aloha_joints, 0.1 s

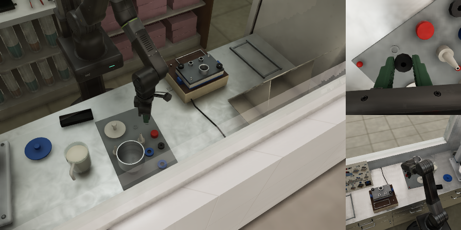R joints -11 46 82 0 52 -45, 593 35 78, 0 0 -100, 83 -56 0, 28. Torso joints 491. Base. Camera 1285 -296 1099, -50 34 -80, 52 85 3
[-0.190, 0.809, 1.429, -0.005, 0.906, -0.781, 0.25, 0.491, 0.000, 0.000, 0.000]

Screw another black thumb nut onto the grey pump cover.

[-0.268, 0.748, 1.429, -0.005, 0.968, -1.000, 0.00, 0.491, 0.000, 0.000, 0.000]
